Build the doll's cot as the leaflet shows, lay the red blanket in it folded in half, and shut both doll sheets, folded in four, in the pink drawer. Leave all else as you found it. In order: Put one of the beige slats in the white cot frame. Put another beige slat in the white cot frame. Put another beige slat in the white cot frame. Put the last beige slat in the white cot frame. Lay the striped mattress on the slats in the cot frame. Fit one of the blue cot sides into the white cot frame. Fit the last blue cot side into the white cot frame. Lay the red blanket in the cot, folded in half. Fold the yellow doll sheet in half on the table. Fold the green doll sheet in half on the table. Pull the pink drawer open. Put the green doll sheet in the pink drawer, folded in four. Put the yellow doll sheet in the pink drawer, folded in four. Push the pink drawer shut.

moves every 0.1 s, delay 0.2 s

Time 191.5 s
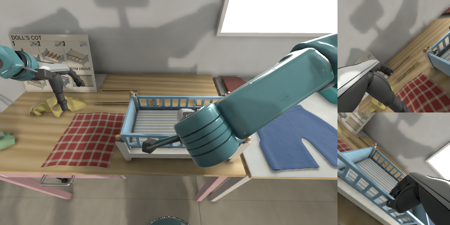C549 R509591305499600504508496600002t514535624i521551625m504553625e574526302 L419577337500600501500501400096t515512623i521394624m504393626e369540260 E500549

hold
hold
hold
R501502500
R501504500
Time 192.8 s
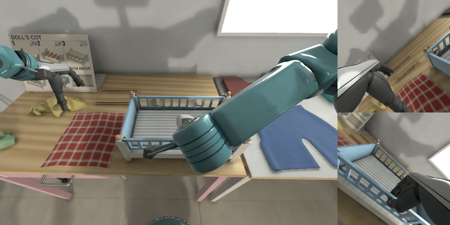C549 R509597304499600503508497600000t514537624i520550625m505553624e573530302 L419577337500600501500501400096t515512623i521394624m504393626e369540259 E500549

R502504500
R502503500
hold
hold
R502503500500500500500
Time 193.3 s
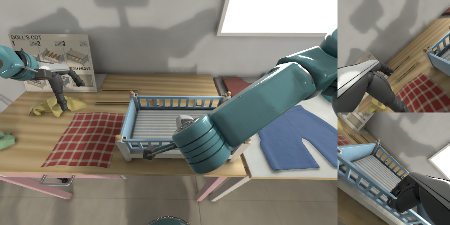C549 R509598305499600503508497600000t514537624i520550625m505553624e573530303 L419577337500600501500501400096t515512623i521394624m504393626e369540260 E500549

R502502500500500501500
R501501500500500502500
R501501500500500503500
R501502500
R501503500
R500504500
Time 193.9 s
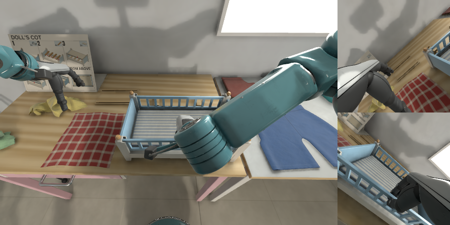C549 R509598305498600503508497600000t514537624i520550625m505553624e574531302 L419577337500600501500501400096t515512623i521394624m504393626e369540260 E500549

R500504500
R500503500
R500503500
R500503500
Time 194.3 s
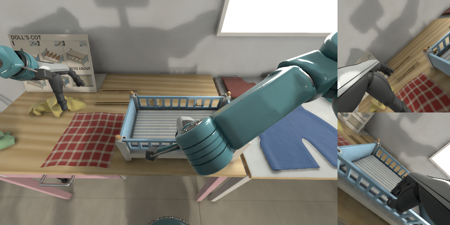C549 R509599304497600503508497600000t514537624i520550625m505553624e574532303 L419577337500600501500501400096t515512623i521394624m504393626e369540259 E500549

R500503500
hold
hold
hold
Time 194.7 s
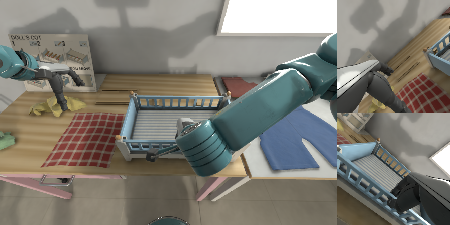C549 R509601305496600503508497600000t514537624i520550625m505553624e574533303 L419577337500600501500501400096t515512623i521394624m504393626e369540259 E500549

R500501500
R500502500
R500503500
R500504500
R500505500
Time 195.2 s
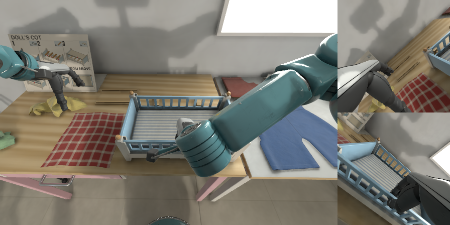C549 R509601305496600504508497600000t514537624i520550625m505553624e574533303 L419577337500600501500501400096t515512623i521394624m504393626e369540260 E500549

R500506500
R500507500
R500508499t505525489i499483492m500492496
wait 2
Ri498486493
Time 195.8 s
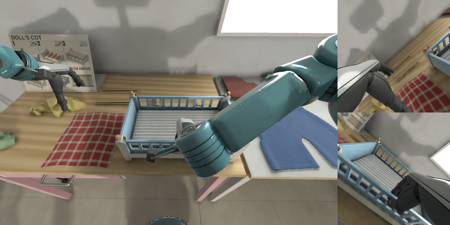C549 R509602305496600504508496600000t513538623i520549625m505553624e574534303 L419577337500600501500501400096t515512623i521394624m504393626e369540260 E500549

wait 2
R500504500
R500503500
R500502500
R500500500
R500499500
R500498500e497495499
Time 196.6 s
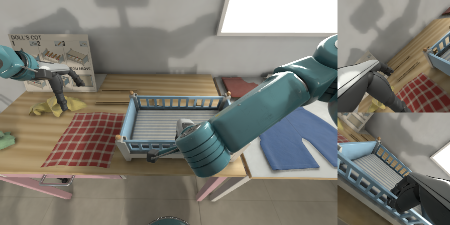C549 R509602305496600503508497600000t514538623i522548624m505553624e574534303 L419577337500600501500501400096t515512623i521394624m504393626e369540260 E500549

R500497500
R500497500
hold
hold
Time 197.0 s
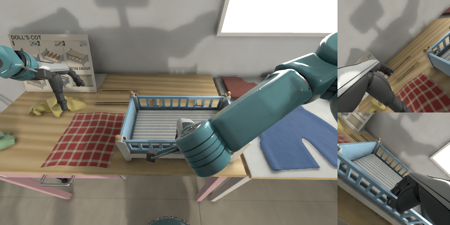C549 R509601304496600503508497600000t514538623i522548624m505553624e574533303 L419577337500600501500501400096t515512623i521394624m504393626e369540260 E500549

hold
R500501500t506525489
R500502500
R500503500
R500504500
R500504500
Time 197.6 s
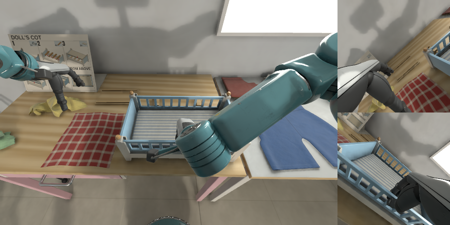C549 R509602304496600503508497600000t515538624i522548624m505553624e574533303 L419577337500600501500501400096t515512623i521394624m504393626e369540259 E500549

R500505500
hold
hold
R500504500t504519493i498490496m500493497
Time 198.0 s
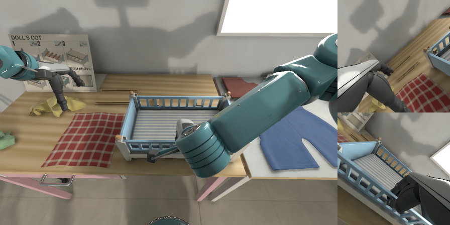C549 R509602305496600504508497600000t515538623i522548624m505553624e574533303 L419577337500600501500501400096t515512623i521394624m504393626e369540260 E500549

R500502500t501507498i499497499m500498499
R500501500t500499500i500501500m500501500
R500501500t500499500m500501500
Rt500498500i500501500m500502500
Rt501498500i500502500m500502500
R500500500t501495500i500508500m500506500
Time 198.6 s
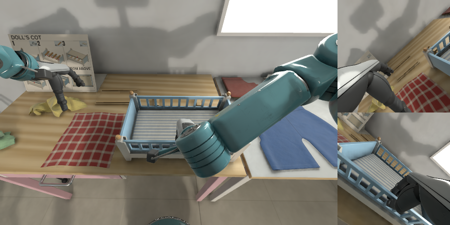C549 R509602305496600503508497600002t514536624i522550625m505555624e574533303 L419577337500600501500501400096t515512623i521394624m504393626e369540259 E500549

Rt501489500i501520501m500512501
Rt500487500i500520500m500515501
Rt500491500i499515500
Ri499506500
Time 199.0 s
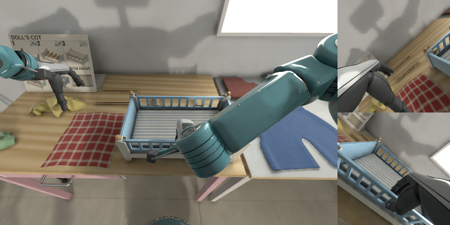C549 R509602305496600503508497600013t515531624i522558625m505561625e574534303 L419577337500600501500501400096t515512623i521394624m504393626e369540259 E500549

hold
R500497500t500498501i500502501m500503500 L501500499t500497501i500507501m500504499
R500486500t500495501i500505500m500506500 L502500498t500491501i500513501m500510499
R500476500t500495500 L504500497t500489501i500515501m500511500
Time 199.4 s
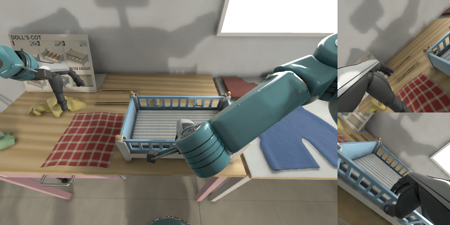C549 R509602305496600503508497600035t515522624i521572625m505572625e574533303 L419577337500600501500501400096t515512623i521394624m504394626e369540259 E500549

R499472500 L505500496t500488500i500512500m500513500
R498474502e503482496 L505500495t500489500i500512500m500513500
R494476506e499481496 L505500496t500488500i500512500m500512500
R487479510499499499500e493486498 L505500496t500486500i500505500m500512500
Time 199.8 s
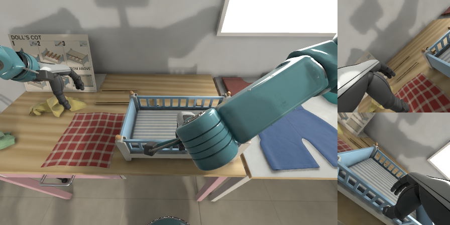C549 R509592305496600504508497600045t515517624i521577625m505577625e575529302 L421577335500600501500501400075t515499624i521412625m505408625e369540260 E500549

R478483517499498499500e487493501 L505500496i500505500m500505500
R471487524499498499500e480495502 L504500496t500496500i500503500m500505500
R466489527499498499500e476497503 L504501496t500497500m500503500
R465490528499497499500e474497502 L505500496t500496500i500504500
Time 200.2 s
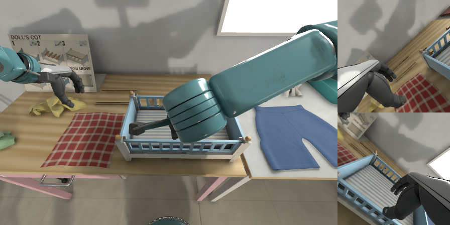C549 R502584310497600502506498600046t515516624i521577625m505578625e573523301 L423577333500600501500501400050t515485624i521420625m505420625e369540260 E500549

R465491528499497499500 L505501495t500501500i500501500m499500500
R465490529500498500500 L505500496t499500500m499500500
R465491528500498500500 L505500496t500501500i500499500
R470492525500497500500 L504500496m500501500
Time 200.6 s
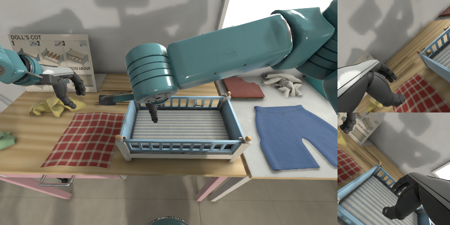C549 R487580322499600500502500600046t515516624i521577625m505578625e561521302 L425577331500600501500501400046t515484624i521424626m504422625e369540260 E500549

R483496514500498500500 L502500498
R495499505
hold
R500500500
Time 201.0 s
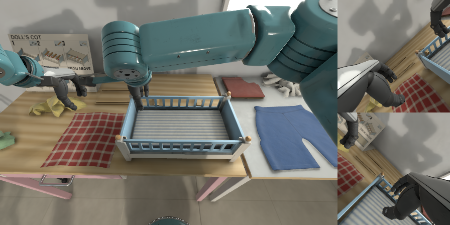C549 R478577330500600499500501600046t515516624i521577625m505578625e551522302 L426577330500600501500501400046t515484624i521423626m504423625e369540260 E500549

L500500500
B500505500
B500517500
B500532500
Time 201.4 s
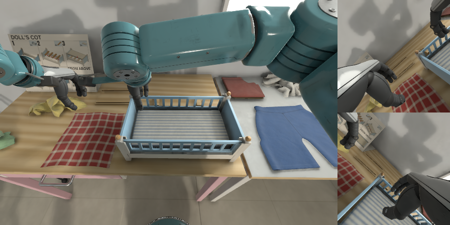C549 R477577330500600500500500600046t515516624i521577625m505578625e551522302 L426577330500600501500501400046t515484624i521423626m504423625e369540260 E500549

B500545500
B500553500
B500556500
B500555500
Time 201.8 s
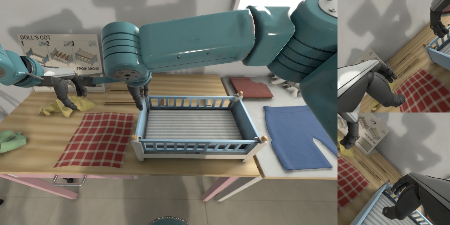C549 R478577330500600500500500600046t515516624i521577625m505578625e554522302 L426577330500600501500501400046t515484624i521423626m504423625e372540260 E500549

B500548500
B500538500
B500524500
B500509500
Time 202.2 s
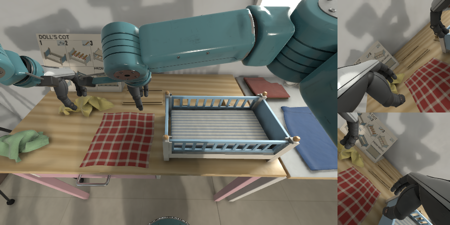C549 R478577330500600500500500600046t515516624i521577625m505578625e554522302 L427577330500600501500501400046t515484624i521423626m504423625e372540260 E500549

hold
hold
hold
hold
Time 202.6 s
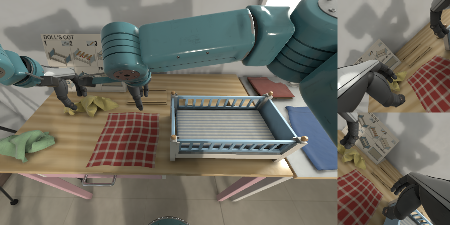C549 R477577330500600500500500600046t515516624i521577625m505578625e551522302 L426577330500600501500501400046t515484624i521423626m504423625e369540260 E500549

hold
hold
R500516500 L500516500
R499532499 L500532500
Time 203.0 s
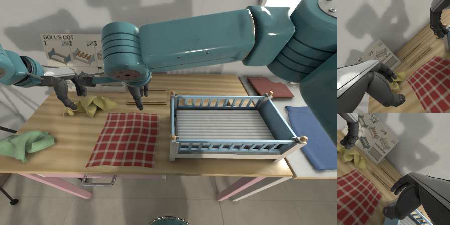C549 R478577330500600500500500600046t515516624i521577625m505578625e551522302 L426577330500600501500501400046t515484624i521423626m504423625e369540260 E500549

R499540499500500499500 L501540500
R500539499500501499500e497532505 L501539500500501500500
R500538499e498541504 L501539500
R499539499e498545502 L500539500
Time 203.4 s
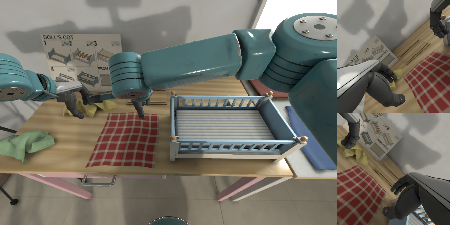C549 R477588330500600499500501600046t515516624i521577625m505578625e550528303 L427588330500600500500500400046t515484624i521423626m504423625e369543260 E500549

R499539499501500499500e498545499 L501539500
R500540499e498546497 L501539500500501500500
R499538500500501499500e498544494 L501538500
R499538499e498543491 L500538500
